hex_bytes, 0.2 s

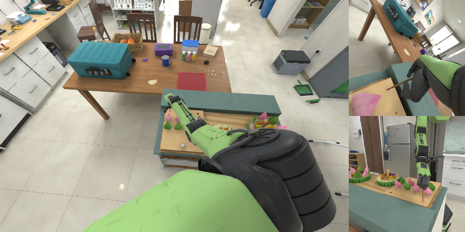R -32 772 589, 13 97 20, -49 -11 87, 8, tips 17 31 106, 18 64 108, 6 44 74, -10 40 66. Base. Head -28 58. Camera 897, 0 85 53, 100 0 0

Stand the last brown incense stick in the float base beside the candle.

800800800800800800FCE7FE8467FB8007C3801800800800800800800800800800800800
